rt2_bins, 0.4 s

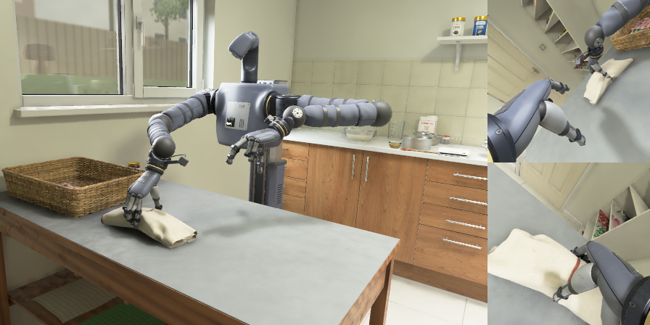R 645 101 54, -11 -1 -99, 99 8 -11, 84, tips 16 -4 125, 20 96 127, 3 94 125, -12 92 122, -27 94 107. L 433 310 222, 32 -12 -94, -88 33 -34, 96, tips 15 12 123, 24 -104 125, 6 -106 125, -10 -40 66, -22 -39 60. Base. Camera 1299 1011 463, -76 -62 -21, -64 77 4

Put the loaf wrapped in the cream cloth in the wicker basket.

0 128 128 132 128 128 128 86 128 128 128 128 128 128 128 128 128 128 127 128 128 128 128 128 128 128 128 128 128 0 128 128 128 128 128 128 128 128 128 128 128 128 128 128 128 128 128 128
